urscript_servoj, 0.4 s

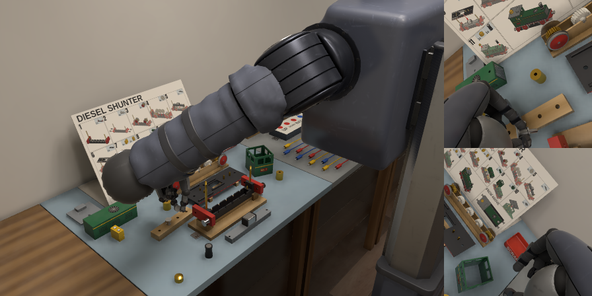R joints 34 82 -52 127 54 -47 33, 439 -300 261, 0 0 -100, 94 35 0, 13, tips 15 27 124, 15 67 126, 7 44 74, -10 40 66, -21 39 59. L joints 48 34 -88 101 23 -77 86, 461 128 74, -19 4 -98, -97 -17 18, 2, tips 15 -33 124, 16 -56 126, 6 -45 66, -10 -42 59, -22 -41 53. Torso joints 820. Base. Camera -257 766 774, 58 -66 -48, -75 -66 0
servoj([0.5907, 1.4309, -0.9110, 2.2199, 0.9463, -0.8178, 0.5778]) # right
rq_move(219) # right
set_thumb([0.015, 0.027, 0.124]) # right
set_index([0.015, 0.067, 0.126]) # right
set_middle([0.007, 0.044, 0.074]) # right
set_ring([-0.010, 0.040, 0.066]) # right
set_little([-0.021, 0.039, 0.059]) # right
servoj([0.8409, 0.5998, -1.5371, 1.7648, 0.4098, -1.3378, 1.4971]) # left
rq_move(251) # left
set_thumb([0.015, -0.033, 0.124]) # left
set_index([0.016, -0.056, 0.126]) # left
set_middle([0.006, -0.045, 0.066]) # left
set_ring([-0.010, -0.042, 0.059]) # left
set_little([-0.022, -0.041, 0.053]) # left
set_torso([0.820])
set_base([0.000, 0.000, 0.0000])

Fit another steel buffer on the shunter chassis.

servoj([0.5907, 1.4306, -0.9112, 2.2186, 0.9475, -0.8176, 0.5764]) # right
rq_move(221) # right
set_middle([0.006, 0.043, 0.074]) # right
servoj([0.6978, 0.8569, -1.4106, 1.8083, 0.6340, -0.7467, 1.4564]) # left
rq_move(255) # left
set_thumb([0.016, -0.043, 0.121]) # left
set_index([0.017, -0.046, 0.123]) # left
set_middle([0.006, -0.045, 0.063]) # left
set_ring([-0.010, -0.043, 0.057]) # left
set_little([-0.021, -0.042, 0.052]) # left
set_base([0.000, 0.000, -0.0003])
